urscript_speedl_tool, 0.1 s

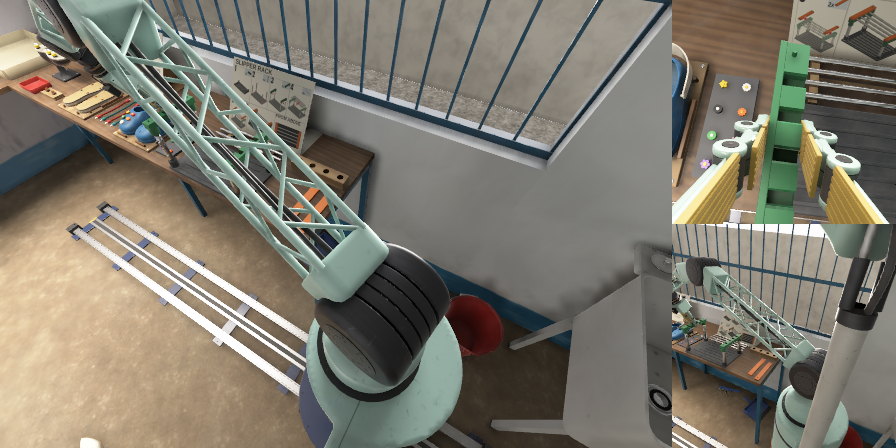R -631 619 971, 24 88 41, 86 0 -51, 33. Base. Camera 843, 0 81 58, 100 0 0

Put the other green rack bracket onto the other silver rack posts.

speedl(in_tool([-0.010, 0.004, 0.022, 0.00, 0.00, 0.00]), a=5)
rq_move(253)
set_base([0.000, 0.000, 0.00])
